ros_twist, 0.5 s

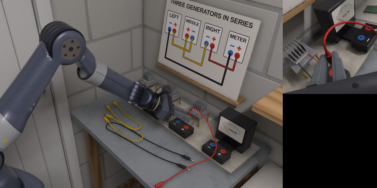R 545 -467 101, 28 -84 -47, -95 -32 0, 11. Camera -298 -570 760, 79 26 -56, 32 -95 0

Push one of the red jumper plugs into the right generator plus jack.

twist: {linear: {x: 0.007, y: -0.006, z: -0.006}, angular: {x: -0.01, y: -0.01, z: 0.00}}
gripper: {position: 0.000}
